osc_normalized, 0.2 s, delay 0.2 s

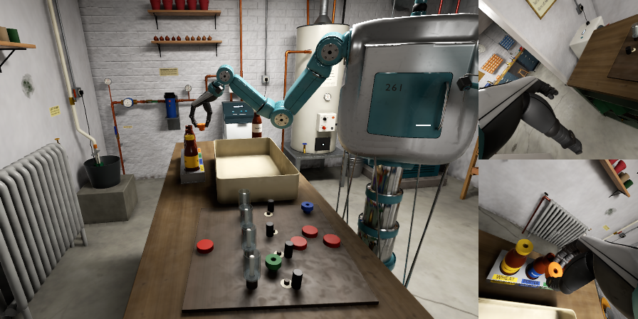R 103 -721 216, 1 1 -100, 13 -99 -1, 28, tips 15 27 124, 24 70 125, 7 70 125. L 436 129 260, 0 0 -100, -100 0 0, 96, tips 15 12 123, 21 -106 124, 4 -106 125. Base. Camera 1066 -166 453, -87 -35 -34, -37 93 -1

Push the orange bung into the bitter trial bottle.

[-0.199, -0.225, 0.043, 0.001, 0.000, -0.121, 0.73, 0.000, 0.000, 0.000, 0.000, 0.000, 0.000, 0.000, 0.000, 0.000, 0.000, 0.000, 0.000, 0.000, 0.000, 0.000, -1.00, 0.000, 0.000, 0.000, 0.000, 0.000, 0.000, 0.000, 0.000, 0.000, 0.000, 0.000, 0.000]
